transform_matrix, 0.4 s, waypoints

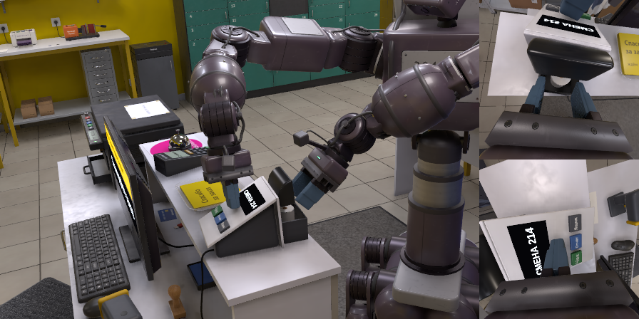R 695 -349 99, 19 18 -97, 67 -74 0, 0. L 607 -231 87, 45 -57 -69, -79 -61 0, 46. Camera 1548 103 585, -83 -42 -38, -42 91 -8
right matrix: 0.718 0.669 0.192 0.695 0.645 -0.743 0.178 -0.349 0.261 -0.004 -0.965 0.099; gripper: 0.000
left matrix: 0.422 -0.790 0.445 0.607 -0.549 -0.613 -0.568 -0.231 0.721 -0.005 -0.692 0.087; gripper: 0.046

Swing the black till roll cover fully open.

right matrix: 0.715 0.673 0.189 0.695 0.651 -0.740 0.172 -0.351 0.256 0.000 -0.967 0.071
left matrix: 0.433 -0.789 0.435 0.609 -0.557 -0.614 -0.559 -0.232 0.708 -0.001 -0.706 0.084
